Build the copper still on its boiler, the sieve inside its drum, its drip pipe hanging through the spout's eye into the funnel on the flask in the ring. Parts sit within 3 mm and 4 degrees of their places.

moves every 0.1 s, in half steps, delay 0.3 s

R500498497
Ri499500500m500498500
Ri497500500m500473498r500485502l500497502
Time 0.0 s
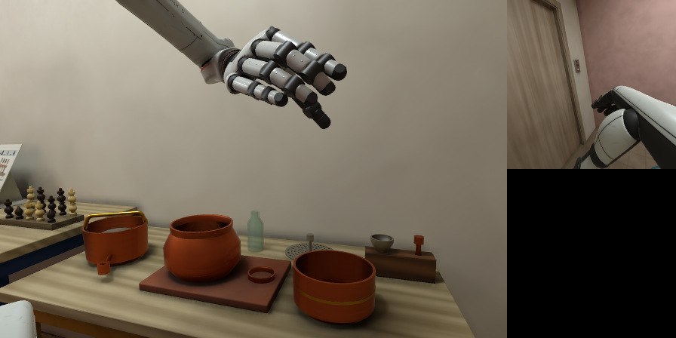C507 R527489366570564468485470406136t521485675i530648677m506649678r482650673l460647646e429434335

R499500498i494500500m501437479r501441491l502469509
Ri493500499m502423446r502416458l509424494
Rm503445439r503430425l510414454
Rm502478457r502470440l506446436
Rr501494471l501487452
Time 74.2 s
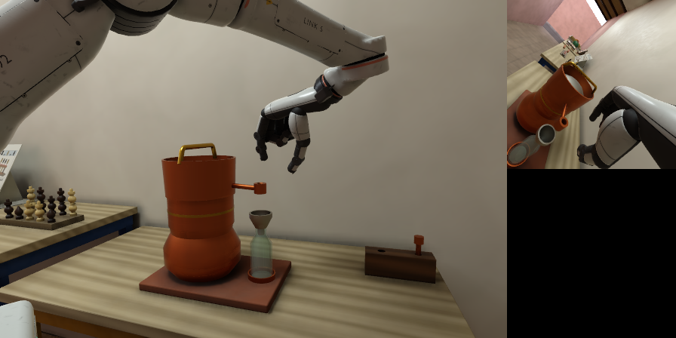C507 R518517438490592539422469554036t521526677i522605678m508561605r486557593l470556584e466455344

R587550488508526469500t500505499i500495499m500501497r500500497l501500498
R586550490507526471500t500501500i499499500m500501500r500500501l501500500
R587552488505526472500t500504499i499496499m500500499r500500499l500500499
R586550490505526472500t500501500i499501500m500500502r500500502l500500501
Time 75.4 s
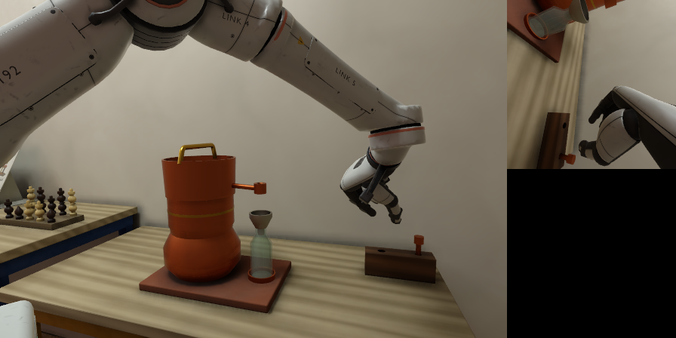C507 R580551432559573535451498587026t521533677i522600679m509561605r486557593l470556584e476462341

R506500498502502496500
hold
hold
hold
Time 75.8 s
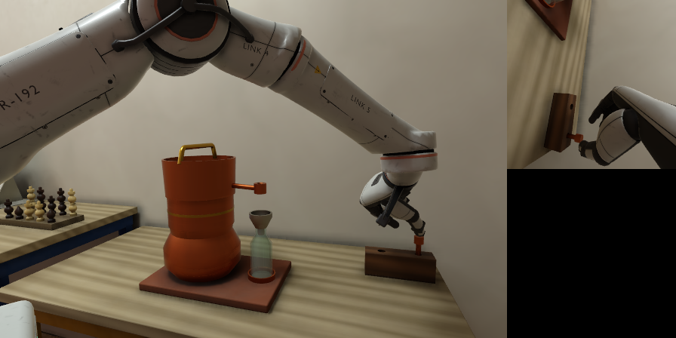C507 R591557431566568531457500590027t521533677i522600678m509562605r486557593l470556584e480469342

hold
R498500501
hold
R498498501
hold
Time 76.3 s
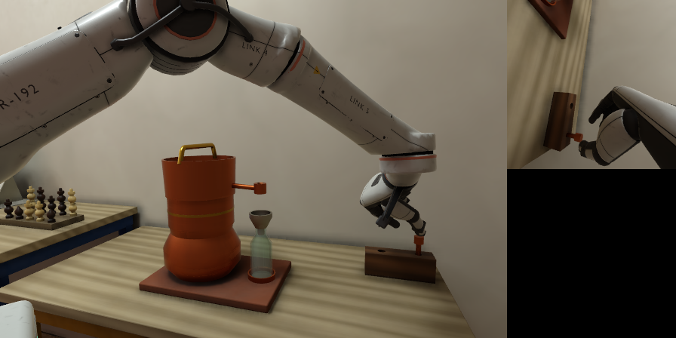C507 R591557431567567531457500590027t521533677i522600678m509562605r486557593l470556584e480469342

hold
R501500502t500502500i499499500
R515512508t500506500i499494500
R529524515
R533528517t500505499i500495499m500500499r500500499
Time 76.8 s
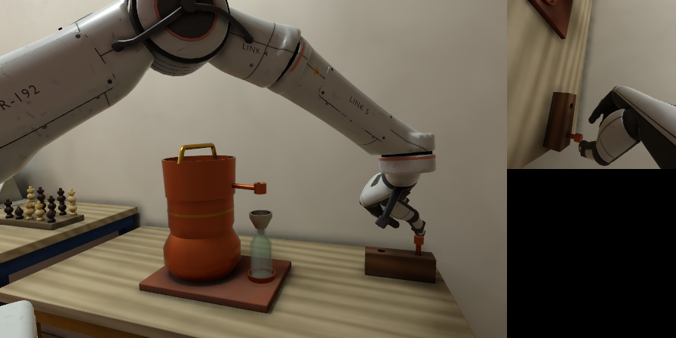C507 R591557431567567531457500590027t521533677i522600678m509562605r486557593l470556584e480469342

R530524514t500501500i500498500m500500501r499500500
R525520510i500499500m500500501
R521520509r500500501
R512512505
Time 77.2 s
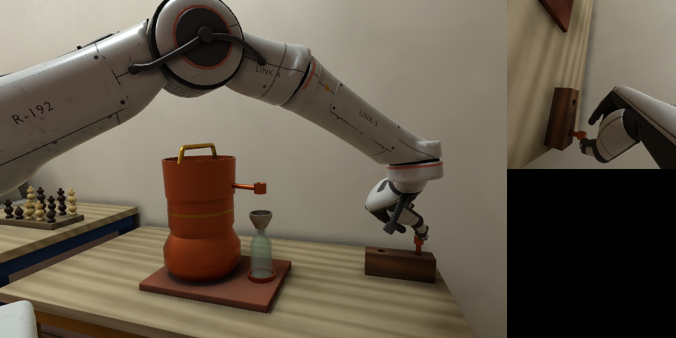C507 R597563434566568531457500590018t522539677i521594678m509562605r486557593l470556584e486479345

hold
hold
hold
Rt500504500i500496500
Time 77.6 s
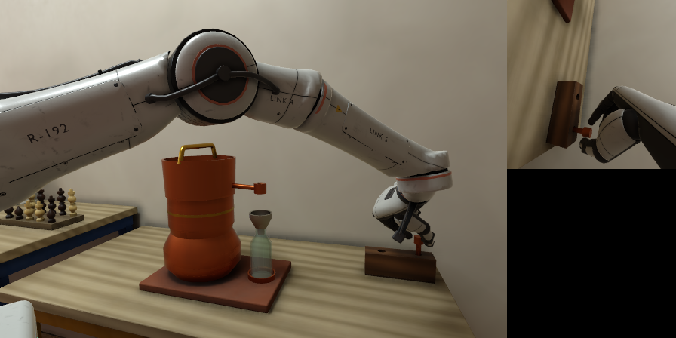C507 R601567436566568531457500590018t521539677i522595678m509562605r486557594l470556584e488485346

Rt500506500i500494500
Rt500506500i501494500m499500500
Rt500506500i501493500
Rt500505500i501494500
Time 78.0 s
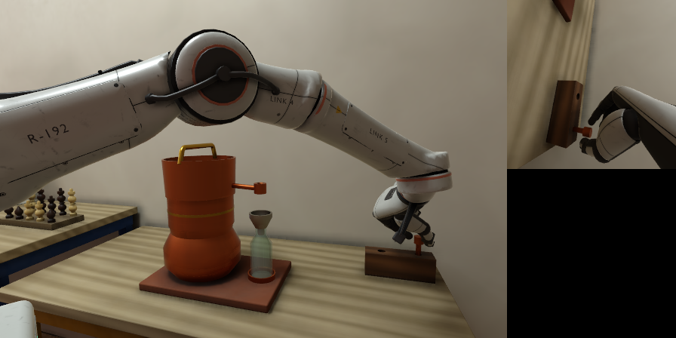C507 R601566436567567532457500590017t521539677i522594678m509562605r486557594l470556584e488484346

Rt500505500i501494500
Rt500504498i500496498
Rt501510497i501491497m501500496r500500497l500500497
Rt501515495i501486495r500500496l501500496
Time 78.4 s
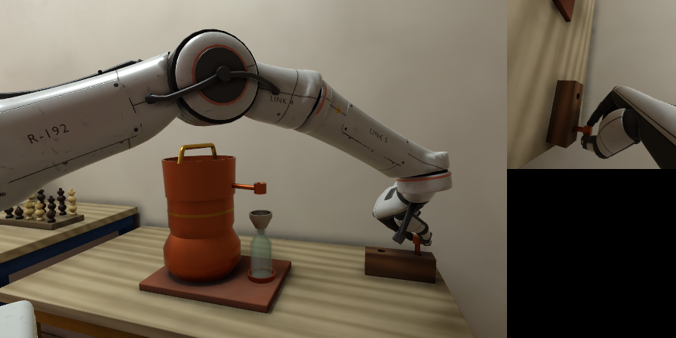C507 R601566436567567532457500590007t522546677i523586679m508562605r486557594l470556584e488484346

Rt501516495i502485495m501500495r500500496l501501496
R499494498m500500495r500500496l501501496
R499476498r500500496
R499454498m500500496r500500496l501501497
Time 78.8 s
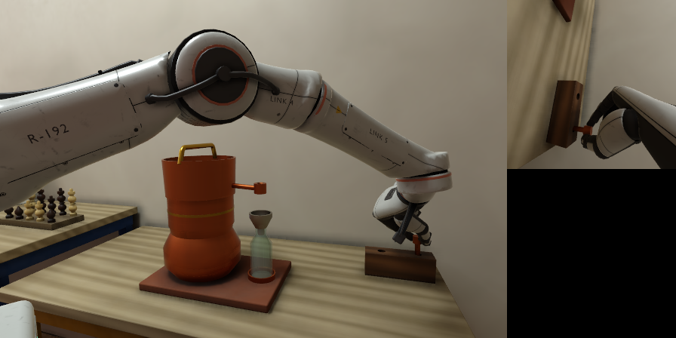C507 R601566436567567532457500590005t522547677i522585678m509562602r486557591l470556581e488484346

R499440498m500500496r500501496l500501497
R499440498
R500436500m500500496r499501496l500501497
R496434498498498501500i502485495m500500496r499501496l500501497
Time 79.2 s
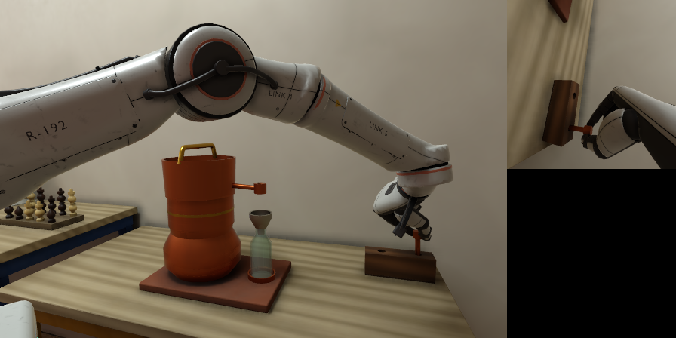C507 R601561436567567532457500590005t522548676i523585678m509562598r486557586l470557578e487482345

R483428496498492501500
R468418493500486500500m500501497r500502498l500501498
R445420491500482500500
R427428491500480500500
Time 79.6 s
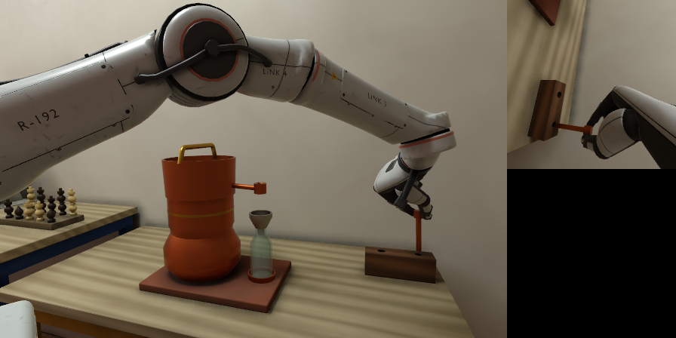C507 R601547436566568532456500590005t522548676i522585678m509563592r486558581l469559573e484476344

R417438492500478500500m500501499r499502499
R413444490500476503500
R409452489500474503500
R406454488500472503500
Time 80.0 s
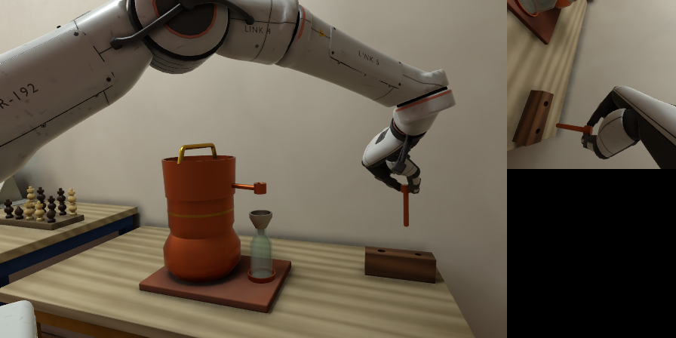C507 R590532435563567540446500584005t521548676i522585678m509564590r486560580l469559572e479466341

R404456490500472503500
R406458491500472503500
R403460491500472503500
R403462491498470501500
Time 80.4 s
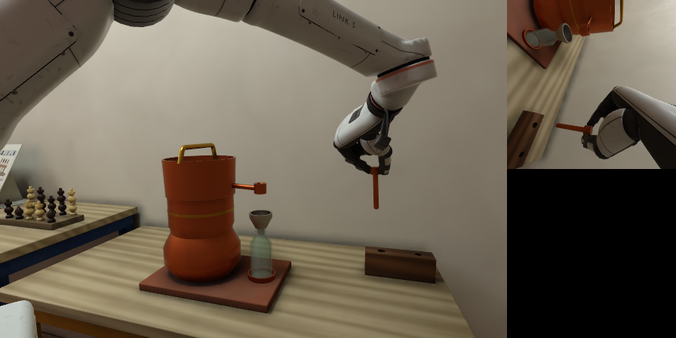C507 R568520433553567552430500571006t521548676i522585678m509564589r485561579l469559572e467452336

R403464491498470501500
R404464493498472504500
R404464493498472504500
R403464491500472503500
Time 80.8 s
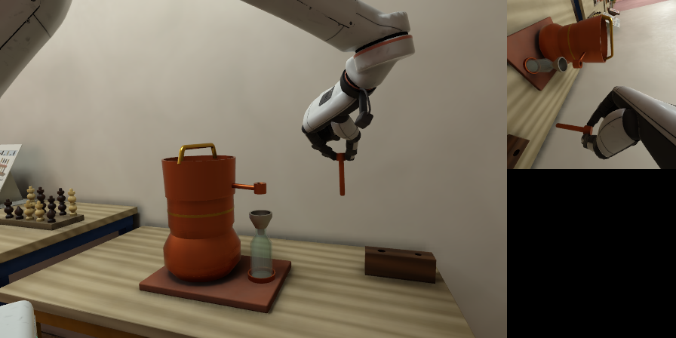C507 R550512432544567560418501558006t521548676i522585678m509564589r485561579l469559572e460446333

R403466491500474503500
R404468493500476503500
R407472493500480503500
R413478493500482503500
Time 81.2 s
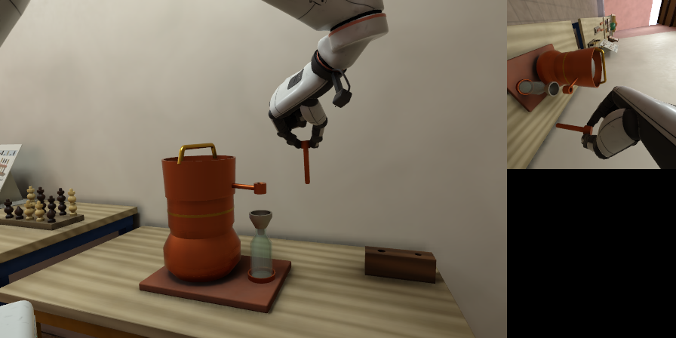C507 R526504431529567568408501539006t521548676i522585678m509564589r485561579l469559572e448438330

R435492495500486503500
R461504497500490503500
R480508498
hold
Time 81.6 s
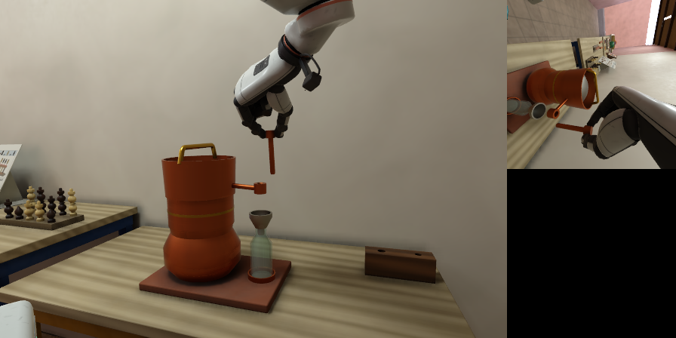C507 R508498430521567571404501527006t521548676i522585678m509564589r485561579l469559572e440435327

hold
hold
hold
hold
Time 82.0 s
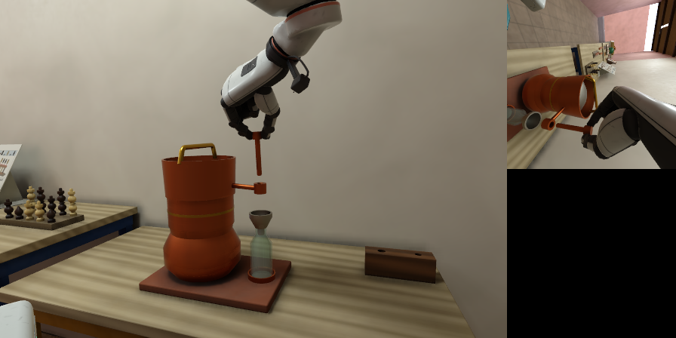C507 R503500429517568572403500523006t521548676i522585678m509564589r485561579l469559572e438434326

R499498496
hold
hold
hold
R503506500500500503500
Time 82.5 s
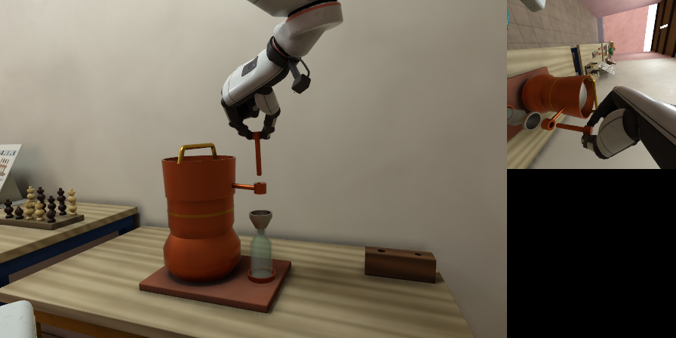C507 R503500429517568572403500523006t521548676i522585678m509564589r485561579l469559572e439434326

R505514503502500506500
R505520503
R502520499
R499522498500500500500
R497526497
